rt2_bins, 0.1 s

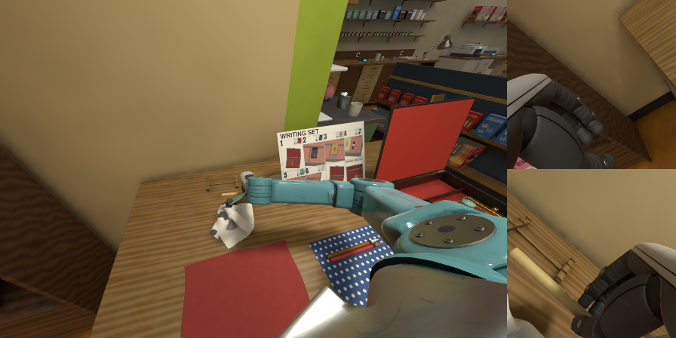R 528 -295 888, 24 -11 -96, 88 -40 26, 8, tips 15 35 123, 21 58 125, 4 58 125. L 415 360 1005, 1 0 -100, -99 13 -1, 23, tips 15 -28 124, 21 -66 125, 4 -66 125. Base. Head -36 39. Camera 138 -50 1375, 63 -45 -63, -58 -81 0

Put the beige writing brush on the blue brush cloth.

0 117 120 128 128 128 128 255 128 128 128 128 128 128 128 128 128 128 128 128 128 128 128 194 128 128 128 128 128 128 128 128 128 128 128 128 128 128
